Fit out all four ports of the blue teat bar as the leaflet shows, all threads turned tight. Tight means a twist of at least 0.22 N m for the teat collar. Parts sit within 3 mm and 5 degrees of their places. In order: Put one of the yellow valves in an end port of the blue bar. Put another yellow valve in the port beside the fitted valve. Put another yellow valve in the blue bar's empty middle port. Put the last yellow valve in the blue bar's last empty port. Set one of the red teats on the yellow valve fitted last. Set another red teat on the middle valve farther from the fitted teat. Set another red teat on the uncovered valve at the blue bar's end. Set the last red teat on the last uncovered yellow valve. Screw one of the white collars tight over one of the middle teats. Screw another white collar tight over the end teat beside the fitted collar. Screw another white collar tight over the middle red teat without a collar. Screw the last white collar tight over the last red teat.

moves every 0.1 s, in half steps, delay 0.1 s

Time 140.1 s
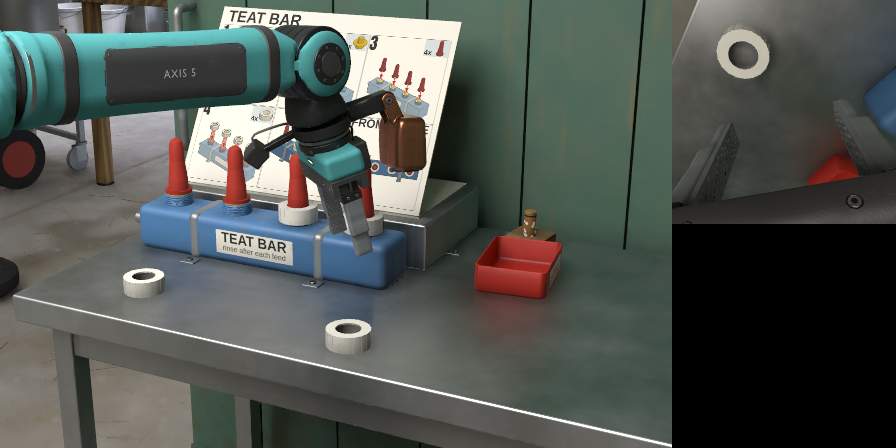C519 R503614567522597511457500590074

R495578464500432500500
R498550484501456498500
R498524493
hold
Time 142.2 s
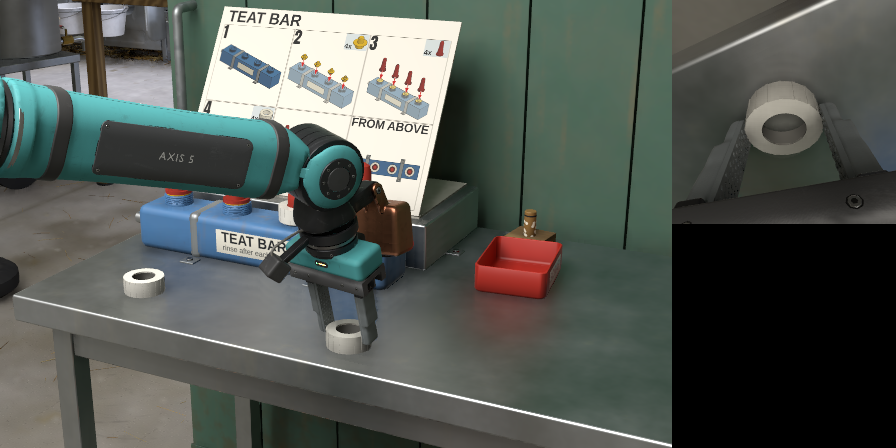C519 R503639559515597520420500561055

hold
R498498499500500500492
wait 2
R499480497
R497458501500496500500
R492428510500482500500
R486410525500462500500
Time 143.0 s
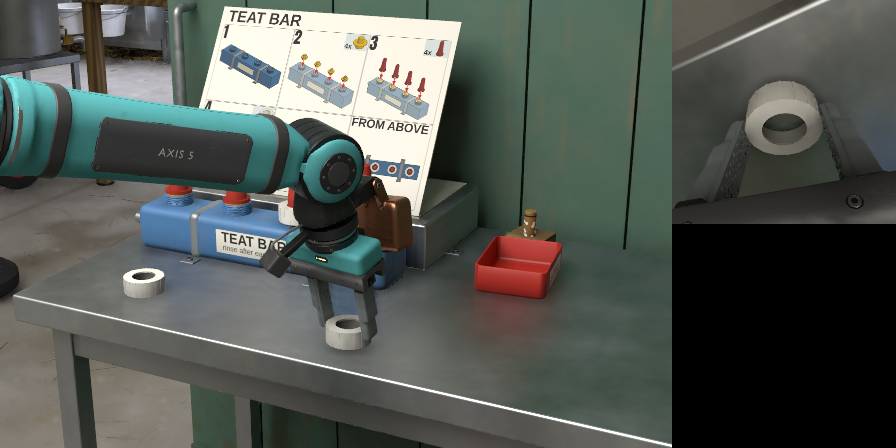C519 R503636559515597520420500560055

R474402548500436500500
R464406568500414500500
R453418585500402500500
R449428596501398503500
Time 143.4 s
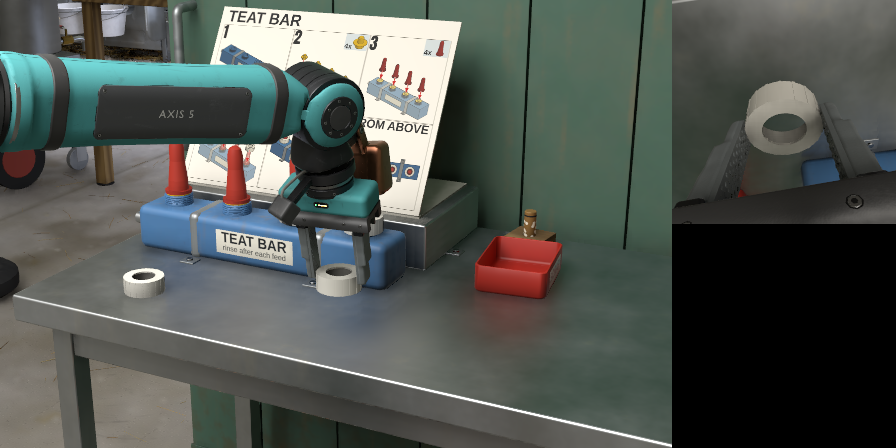C519 R499620566508597523405501531055

R444440603501396503500
R443446606501396503500
R443450606502396501500
R442452608501396503500
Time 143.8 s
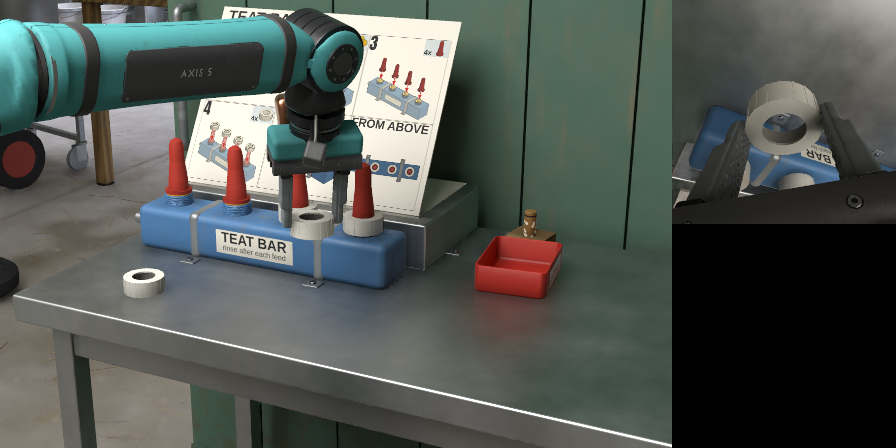C519 R490609583493597522405500468055

R442452608499396502500
R442454608499396502500
R442452608499396502500
R442452608501396503500
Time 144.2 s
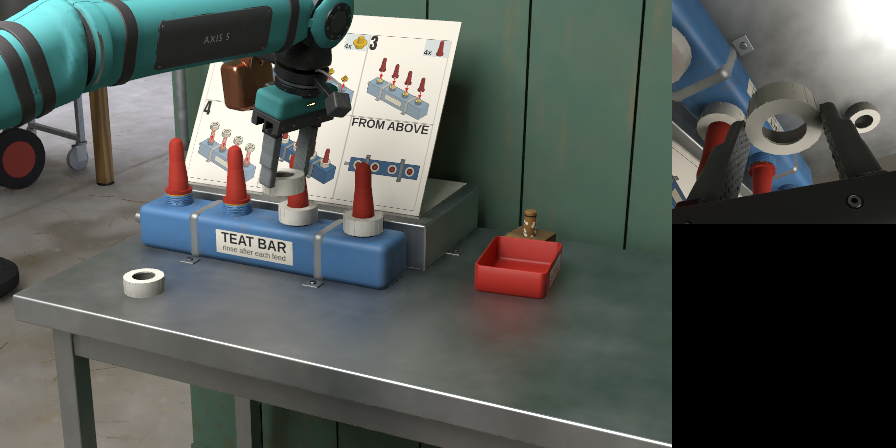C519 R480600603481597513443500418055

R442454608501396503500
R442458608502396501500
R443466606500396500500
R445478601500400500500
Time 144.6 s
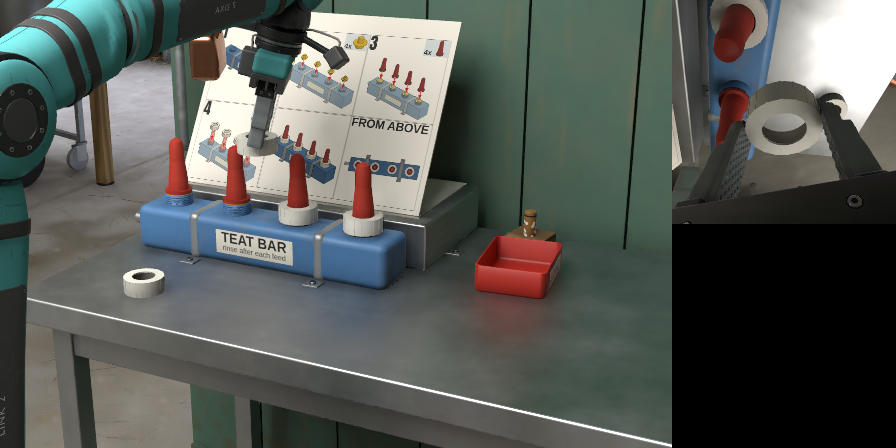C519 R470592622476597499503500400055

R456500577499414502500
R471518551499434502500
R487518523500462500500
R495510507500482500500
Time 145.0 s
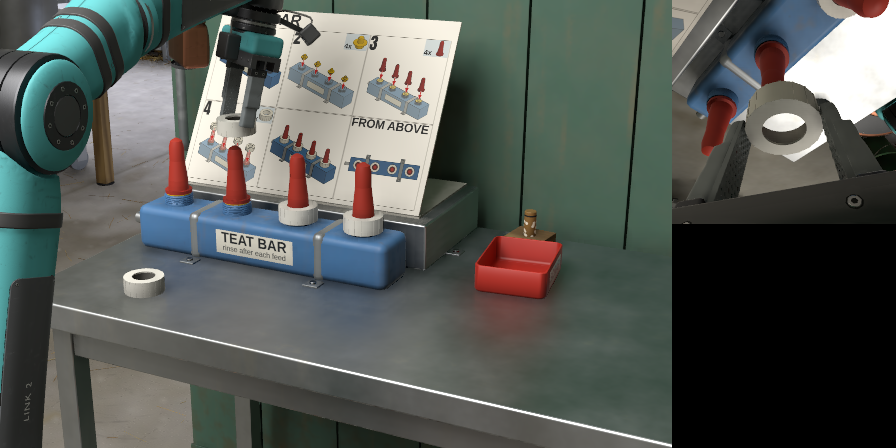C519 R463591637480597487554500416055

hold
hold
hold
hold
hold
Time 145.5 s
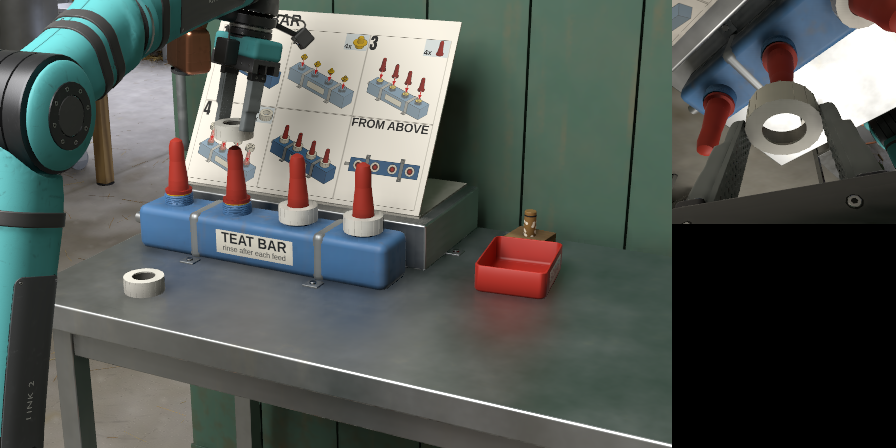C519 R462593638481597485561500421055

R501498496
hold
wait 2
R500514496
R498536495
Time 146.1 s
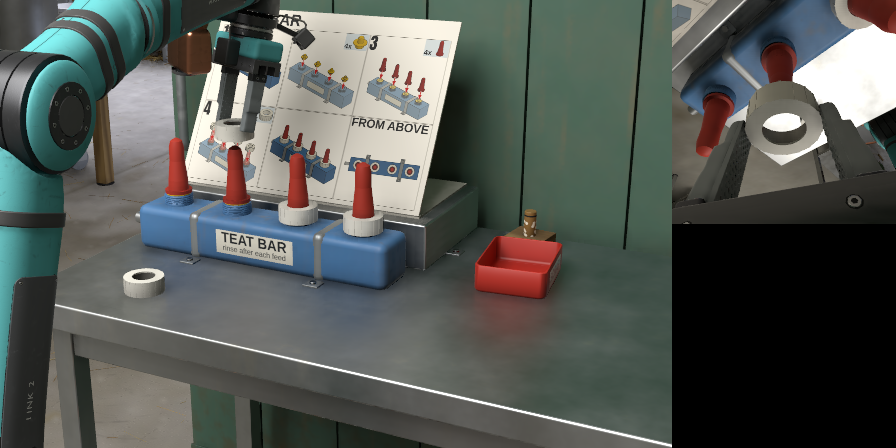C519 R462593638481597485561500421055

R498558495
R499570497
R501574498
R501572498
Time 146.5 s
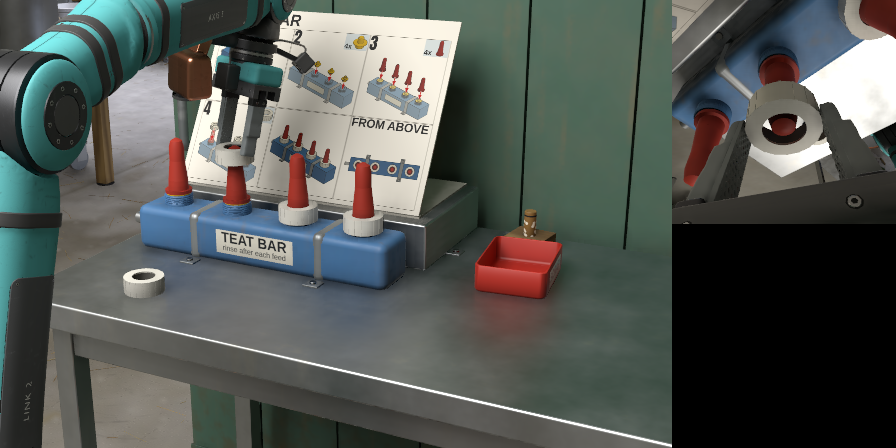C519 R462603637481597485561500421055

R499560497
R499546497
R499532497
R501524498
